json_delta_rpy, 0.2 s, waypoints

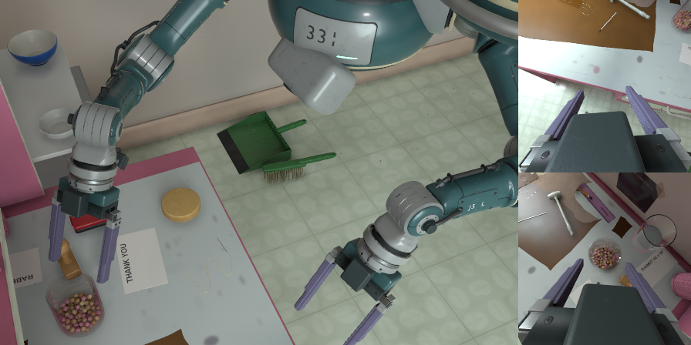R 492 -275 117, 49 -4 -87, -7 -100 0, 80. L 438 108 95, 44 -32 -84, -44 -89 11, 80. Camera 863 155 869, -64 -23 -73, -36 93 2

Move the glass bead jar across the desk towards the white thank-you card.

{"right": {"position": {"x": 13.0, "y": -0.3, "z": -24.0}, "rotation": {"roll": 0.0, "pitch": -0.1, "yaw": 0.0}}, "left": {"position": {"x": 0.0, "y": 0.1, "z": -0.6}}}
